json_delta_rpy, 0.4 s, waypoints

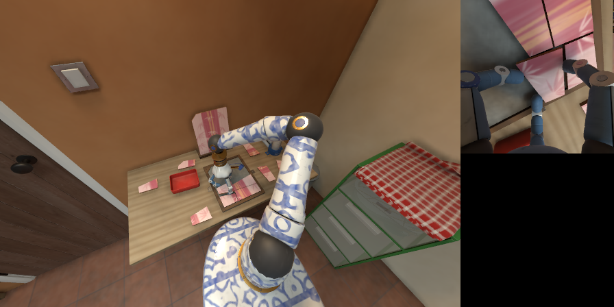R 404 23 820, -23 -4 -97, -66 74 13, 54, tips 0 -29 132, 40 24 147, -25 14 133. Base. Camera 15 126 1499, 64 -22 -74, -32 -95 0

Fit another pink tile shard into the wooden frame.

{"arm": {"position": {"x": -3.8, "y": 0.8, "z": -2.2}, "rotation": {"roll": -2.2, "pitch": 1.7, "yaw": -0.3}, "grip": 0.28, "thumb": {"thumb_x": 0.0, "thumb_y": 1.7, "thumb_z": -0.7}, "index": {"index_x": -10.8, "index_y": -7.6, "index_z": -1.6}, "middle": {"middle_x": 1.6, "middle_y": 1.3, "middle_z": -0.3}}}
